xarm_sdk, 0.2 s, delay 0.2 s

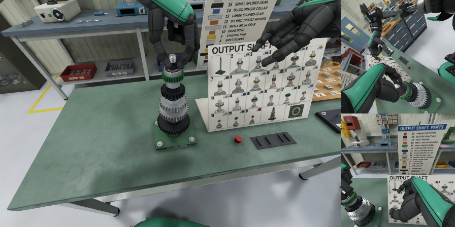R 500 -159 301, 0 61 -79, 100 0 1, 32, tips 16 15 125, 15 79 126, 6 44 74, -10 40 66, -21 39 60. L 465 37 294, 0 0 -100, 0 100 0, 11, tips 29 -38 121, 23 -62 124, 5 -66 124, -10 -40 61, -21 -40 55. Base. Camera 190 9 432, 66 9 -75, 11 -99 -3
right.set_servo_cartesian([500.0, -158.7, 300.6, 179.5, -37.9, 90.5])
right.set_gripper_position(282)
right.move_thumb(15.5, 14.6, 124.5)
right.move_index(15.2, 79.3, 125.7)
right.move_middle(6.5, 43.6, 73.7)
right.move_ring(-9.7, 40.2, 65.7)
right.move_little(-21.2, 39.1, 60.0)
left.set_servo_cartesian([465.5, 36.7, 293.8, -180.0, 0.0, -180.0])
left.set_gripper_position(97)
left.move_thumb(29.2, -38.3, 121.3)
left.move_index(23.2, -62.4, 124.0)
left.move_middle(5.4, -66.0, 124.3)
left.move_ring(-9.7, -40.0, 60.5)
left.move_little(-21.1, -39.7, 54.6)
base.move(0.0, 0.0, 0.0)

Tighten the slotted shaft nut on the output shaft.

right.set_servo_cartesian([501.4, -157.9, 299.9, 179.6, -37.9, 90.4])
right.set_gripper_position(281)
right.move_thumb(15.6, 14.7, 124.5)
right.move_index(15.2, 79.2, 125.7)
right.move_middle(6.5, 43.7, 73.8)
right.move_ring(-9.7, 40.4, 65.7)
right.move_little(-21.6, 39.7, 59.3)
left.set_servo_cartesian([469.3, 38.7, 293.9, -179.6, -0.1, -200.2])
left.set_gripper_position(227)
left.move_thumb(24.6, -29.2, 122.8)
left.move_index(23.3, -67.8, 124.8)
left.move_middle(5.5, -71.1, 124.4)
left.move_ring(-9.8, -40.1, 62.0)
left.move_little(-20.8, -39.9, 56.1)
base.move(0.1, 0.1, 0.0)
